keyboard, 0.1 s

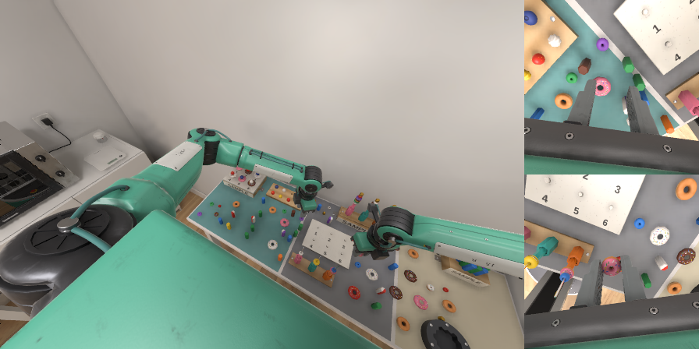R 331 617 196, 0 100 1, 100 -1 5, 22. L 167 663 385, 0 100 0, 13 0 -99, 36. Base. Camera 792, 0 75 67, 100 0 0

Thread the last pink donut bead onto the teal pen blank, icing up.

R> a24 r4 s3 x9 L> a12 f14 w14 e1
